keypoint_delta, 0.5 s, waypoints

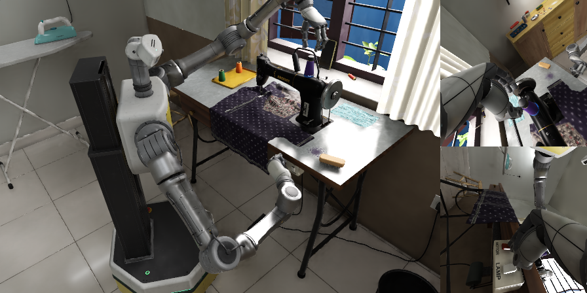R 217 891 1067, 48 29 83, -70 -45 56, 0, tips 22 48 87, 19 51 134, 6 47 80, -11 44 71. L 353 499 1340, 1 100 -1, -61 1 79, 45, tips 14 -20 134, 26 -82 135, 6 -82 135, -11 -43 71. Base. Camera 1607, -3 60 80, 100 5 0

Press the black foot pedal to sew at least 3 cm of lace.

R464500495507537475513535480t500501501i499501500m500500500r500500500 L436464525486498501502500503t500503500i500498500m501498500r500500500 B500500500
